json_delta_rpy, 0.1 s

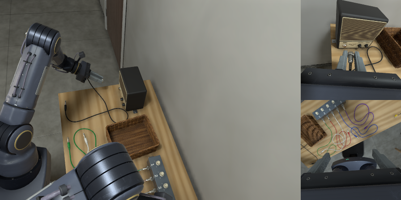R 446 3 1285, 0 0 -100, 0 -100 0, 110. L 255 646 904, 87 6 -49, 15 -98 16, 17. Base. Camera 463 -68 1791, 7 58 -81, 98 9 15

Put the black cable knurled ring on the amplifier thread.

{"left": {"position": {"x": 6.8, "y": 3.8, "z": -18.5}, "rotation": {"roll": -0.3, "pitch": -3.6, "yaw": 4.0}, "grip": 0.08}}
